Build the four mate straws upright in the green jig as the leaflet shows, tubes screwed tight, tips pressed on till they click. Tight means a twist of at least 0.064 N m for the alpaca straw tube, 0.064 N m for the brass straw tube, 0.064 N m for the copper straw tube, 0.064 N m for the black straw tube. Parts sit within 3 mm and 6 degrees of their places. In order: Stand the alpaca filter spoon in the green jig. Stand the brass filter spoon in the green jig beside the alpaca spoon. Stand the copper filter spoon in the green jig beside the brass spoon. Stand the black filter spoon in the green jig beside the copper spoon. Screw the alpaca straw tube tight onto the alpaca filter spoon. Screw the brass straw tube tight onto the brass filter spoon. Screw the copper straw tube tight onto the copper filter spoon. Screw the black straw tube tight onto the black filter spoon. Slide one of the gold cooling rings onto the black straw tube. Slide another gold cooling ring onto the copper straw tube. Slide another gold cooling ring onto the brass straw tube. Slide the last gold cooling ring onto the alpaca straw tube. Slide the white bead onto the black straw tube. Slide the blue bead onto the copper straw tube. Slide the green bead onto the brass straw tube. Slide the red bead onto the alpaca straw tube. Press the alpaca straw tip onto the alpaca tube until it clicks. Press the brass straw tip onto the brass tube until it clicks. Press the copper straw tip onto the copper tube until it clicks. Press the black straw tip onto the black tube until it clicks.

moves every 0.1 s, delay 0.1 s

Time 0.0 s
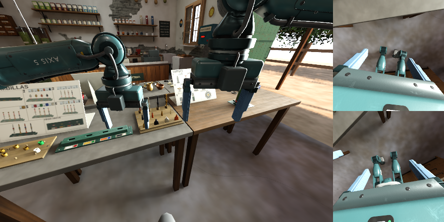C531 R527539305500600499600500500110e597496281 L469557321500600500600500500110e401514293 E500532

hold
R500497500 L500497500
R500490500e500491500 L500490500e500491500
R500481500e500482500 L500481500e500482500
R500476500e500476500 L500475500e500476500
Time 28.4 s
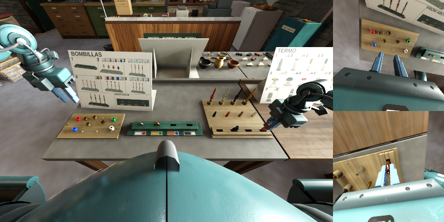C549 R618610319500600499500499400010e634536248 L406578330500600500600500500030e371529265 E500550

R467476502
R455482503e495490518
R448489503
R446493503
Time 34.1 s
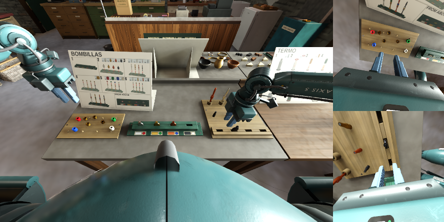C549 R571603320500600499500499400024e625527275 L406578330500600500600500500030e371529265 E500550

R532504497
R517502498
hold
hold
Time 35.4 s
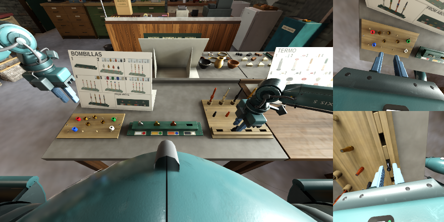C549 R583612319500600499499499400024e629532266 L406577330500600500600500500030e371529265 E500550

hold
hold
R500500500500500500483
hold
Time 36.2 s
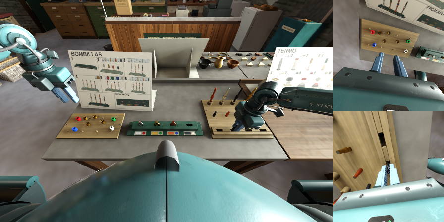C549 R583615319500600499499499400010e629533267 L406577330500600500600500500030e371529265 E500550

R500488500
R498477500
R492473501
R482478502
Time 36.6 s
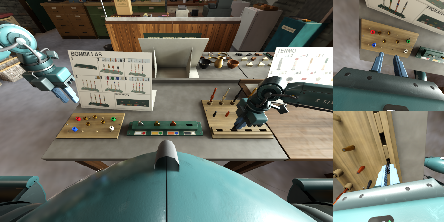C549 R582609319500600499499499400010e630532266 L406577330500600500600500500030e371529265 E500550

R467485504e488489524
R454491505e480486536
R447496506
R445500506
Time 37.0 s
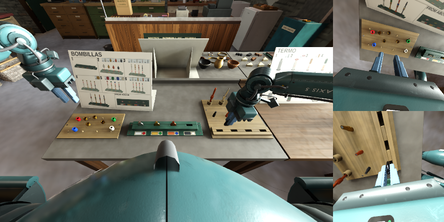C549 R568603321501600499499499400010e625527274 L406578330500600500600500500030e371529265 E500550

R445502506
R445503507
R446504507e461498537
R450505506e461499532
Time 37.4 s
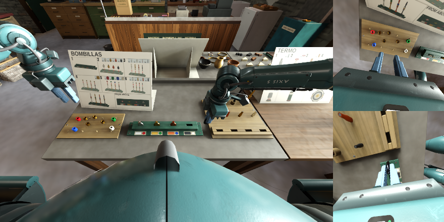C549 R545604324501600499499499400010e611526292 L406577330500600500600500500030e371529265 E500550

R459504504e467500524
R471503503e475501516
R485502502
hold
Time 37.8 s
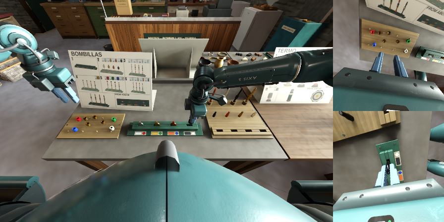C549 R530606325501600499499499400010e597526303 L406578330500600500600500500030e371529265 E500550

hold
hold
hold
R501503500
R501507500
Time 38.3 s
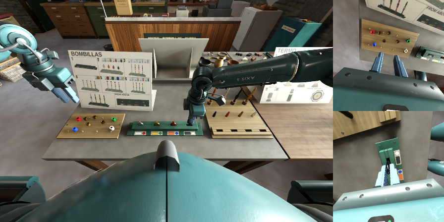C549 R529606326500600499499499400010e596526303 L406578330500600500600500500030e371529265 E500550

R501510500
R500512500
R500514500
R500514500
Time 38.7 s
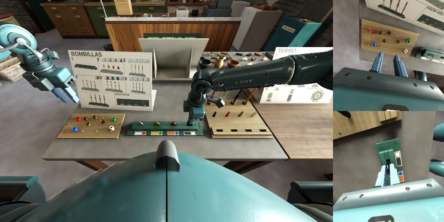C549 R529609326500600499499499400010e596528304 L406578330500600500600500500030e371529265 E500550

R500511500
R500509500
hold
hold
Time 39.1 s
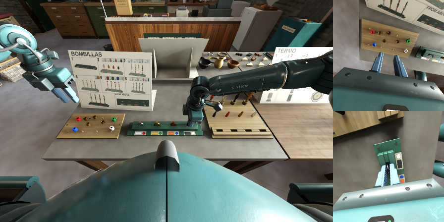C549 R529614325500600499499499400010e595530304 L406578330500600500600500500030e371529265 E500550

hold
R500500500500500500514
hold
hold
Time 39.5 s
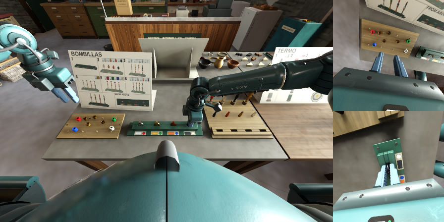C549 R529615325500600499499499400015e595531305 L406578330500600500600500500030e371529265 E500550

hold
hold
hold
R500489500500497500504
R501477501500493500500
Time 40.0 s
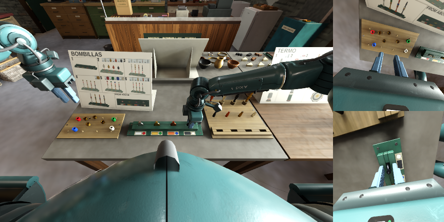C549 R529615325500600499500499400024e595531305 L406578330500600500600500500030e371529265 E500550

R504467503500488500500
R508464505500484500500
R512463509500482500500
R517466513500482500500
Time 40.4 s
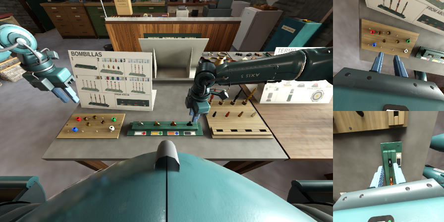C549 R532601327500600499518499402028e598525302 L406578330500600500600500500030e371529265 E500550

R522470517500482500500e513487488
R525475519500481500500
R528480522500481500500
R530484523500481500500
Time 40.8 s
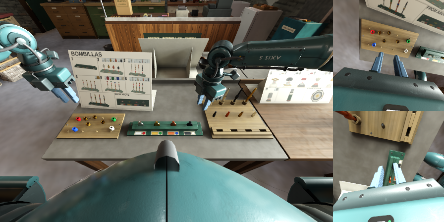C549 R540590333500600499540500409028e604520297 L406578330500600500600500500030e371529265 E500550

R532489524500481499500
R532492525500482499500
R532495526500482500500
R533497525500481500500
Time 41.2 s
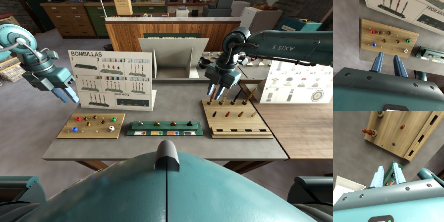C549 R554584344500600499566499424028e608521294 L406578330500600500600500500030e371529265 E500550

R534499525500481500500
R533501525500481499500
R532503526500481499500
R531506525500481500500e497503503
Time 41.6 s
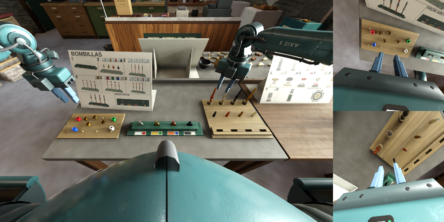C549 R568584355500600499583499445028e610523293 L406578330500600500600500500030e371529265 E500550

R531508524500482500500
R530509523500483500500
R523510518500486499500
R515510512501490499500
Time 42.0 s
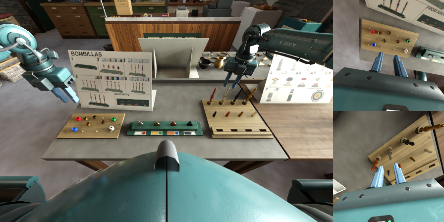C549 R581588364500600498594500467028e608525295 L406577330500600500600500500030e371529265 E500550

R506506506501494500500
hold
R500500500
hold
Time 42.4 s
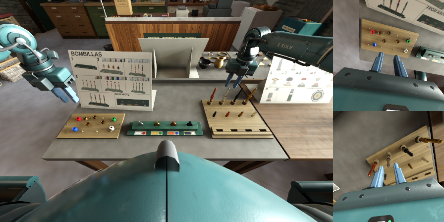C549 R583590367500600499597500474028e607527296 L406577330500600500600500500030e371529265 E500550

hold
R500505500
R499511499
R499518499
R499522500
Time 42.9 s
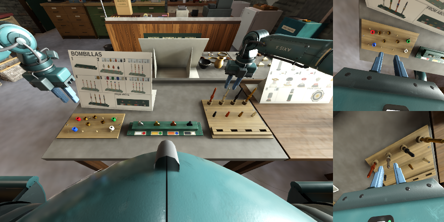C549 R583593366500600499597500474028e607528296 L406577330500600500600500500030e371529265 E500550

R500523500
R500523501
R500523500
R500522500
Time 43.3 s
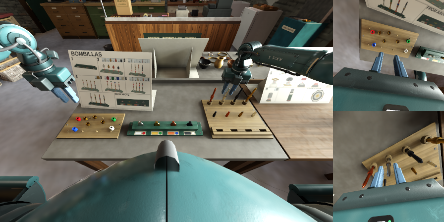C549 R583602366500600499597500474028e607532297 L406577330500600500600500500030e371529265 E500550

R500518500
R500515500
R500508500
hold
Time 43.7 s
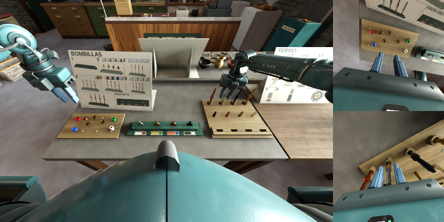C549 R583610366500600499597500474028e606536298 L406577330500600500600500500030e371529265 E500550

hold
R500500500500500500482
hold
hold
hold
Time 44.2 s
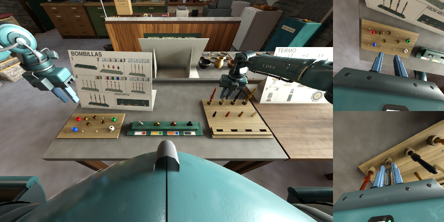C549 R583610366500600499597500474015e606536298 L406577330500600500600500500030e371529265 E500550

hold
R500500500500500500493
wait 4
R500486500
R499472500
R498461500
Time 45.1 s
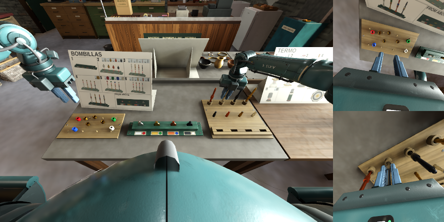C549 R583608366500600499597500474014e606535297 L406577330500600500600500500030e371529265 E500550

R494460497500499500500
R481464493500498500500e500481498
R466471488500497500500e497482500
R455480484500497499500e493484503
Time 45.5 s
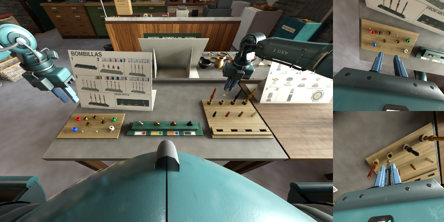C549 R581594366500600499597500475014e607528296 L406577330500600500600500500030e371529265 E500550

R450487482499497500500
R448492481499497500500
R447495480500496500500
R446497480500496500500
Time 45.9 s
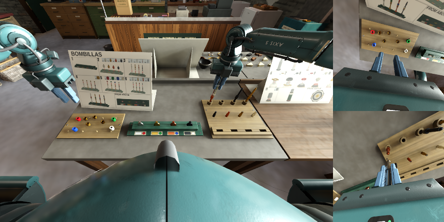C549 R562586359500600499598499479014e603523298 L406578330500600500600500500030e371529265 E500550

R446498481500497501500
R446500481500497501500
R447502481500497500500
R446502480500496500500e469495514
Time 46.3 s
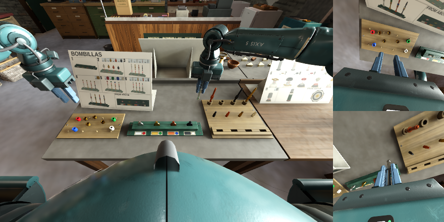C549 R537585350501600500599499484014e595522303 L406578330500600500600500500030e371529265 E500550

R446503481500496500500e466494513
R447503481500496501500
R447503481500497501500
R447504481500497501500
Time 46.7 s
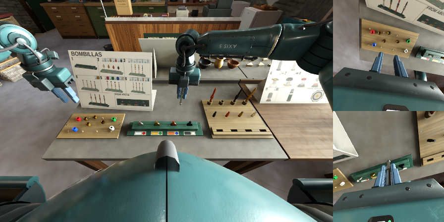C549 R518586343501600500599499489014e581520309 L406578330500600500600500500030e371529265 E500550

R447505481500497500500
R447506481500497500500
R447505481500496500500
R448506481500496501500
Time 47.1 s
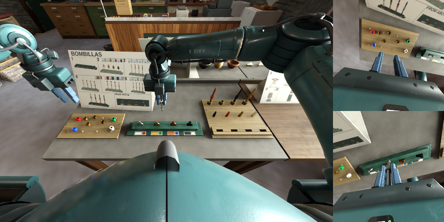C549 R493588334501600499600499494014e563521313 L406578330500600500600500500030e371529265 E500550

R450506482500497501500
R461505486500498500500
R472503490500498500500
R485502494
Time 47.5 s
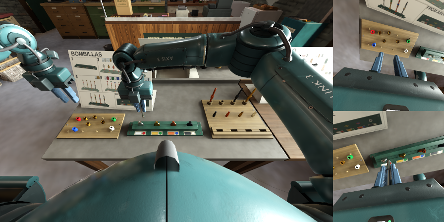C549 R473590327501600499600499499014e545524313 L406578330500600500600500500030e371529265 E500550

hold
hold
hold
hold
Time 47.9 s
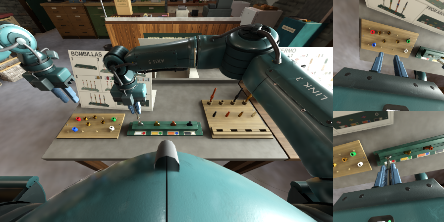C549 R469591326501600499600499500014e542525312 L406578330500600500600500500030e371529265 E500550

R500502500
R500505500
R500507500
R500509500e499501500
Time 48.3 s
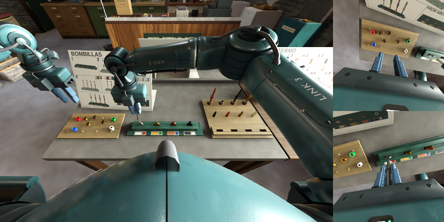C549 R469592326501600499600499500014e542525312 L406578330500600500600500500030e371529265 E500550

R500510500
R500509500
R500507500
R500506500
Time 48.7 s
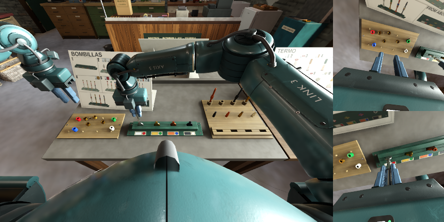C549 R469596326501600499600499500014e541526312 L406578330500600500600500500030e371529265 E500550

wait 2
R500501500
hold
R500501500500503500500
R500501500500517500500
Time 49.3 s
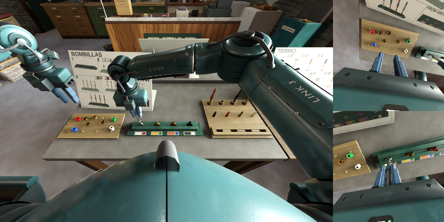C549 R469597326500600499600499500014e541527312 L406578330500600500600500500030e371529265 E500550

R500501500500533500500
R500501500500545500500
R500501500500552500500
R500501500500556500500
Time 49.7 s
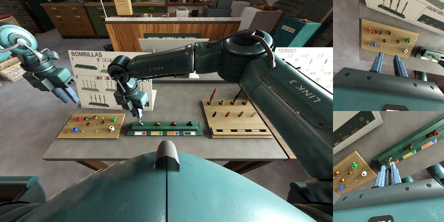C549 R469597326500600499592499461014e541526312 L406578330500600500600500500030e371529265 E500550

R500501500500557500500
R500501500500556500500e497491498
R500501500500556500500
R500501500500556500500
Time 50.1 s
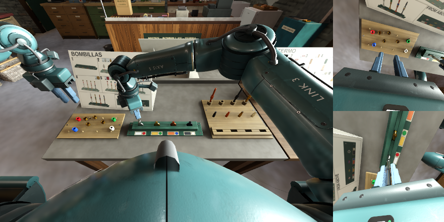C549 R469597326500600499536499407014e540524312 L406578330500600500600500500030e371529265 E500550

R500501500500556500500
R500501499500556500500
R500501499500555500500
R500501499500556500500
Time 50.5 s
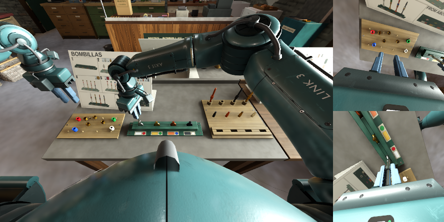C549 R469597326500600499459499409014e539521311 L406578330500600500600500500030e371529265 E500550

R500501500500556500500
R500501500500556500500e494490496
R500501500500556500500
R499501500500555500500
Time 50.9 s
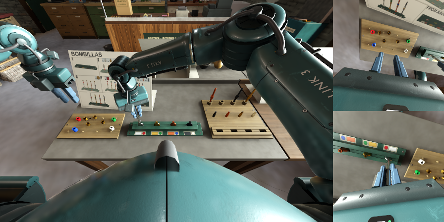C549 R469597326500600500406500466014e538517310 L406578330500600500600500500030e371529265 E500550

R499501500500555500500
R499501500500556500500
R500501500500556501500
R500501500500556501500e498496498
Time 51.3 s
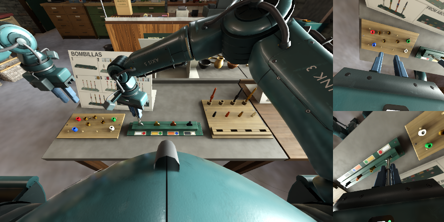C549 R469597326501600500410501543014e536513308 L406578330500600500600500500030e371529265 E500550

R500501500500555500500
R499501500500550500500
R499501500500543500500
R499501500500526500500
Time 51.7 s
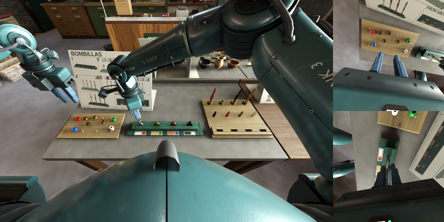C549 R469597326500600499466501594014e534510306 L406577330500600500600500500030e371529265 E500550

R500501500
hold
R500501500500500501500
hold
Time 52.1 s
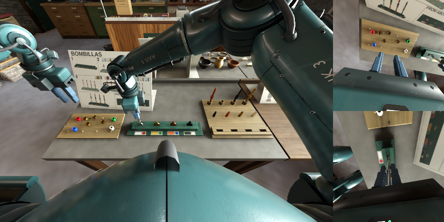C549 R469597326501600499488501599014e533509305 L406577330500600500600500500030e371529265 E500550

hold
R499501500500483500514
R499501500500466500500
R500501500500453500500
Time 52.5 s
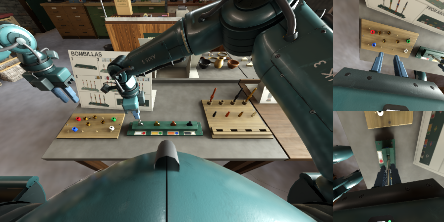C549 R469597326500600500481501598018e533509306 L406577330500600500600500500030e371529265 E500550

R501500500500448500500
R500500500500446500500
R500499501500445500500
R500500501500445500500
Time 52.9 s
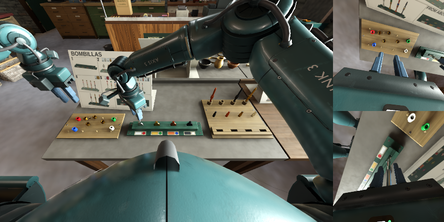C549 R469597326500600500422500562028e536513308 L406577330500600500600500500030e371529265 E500550

R500500500500445500500
R500500500499446500500
R500500500500446500500
R500500500500445500500
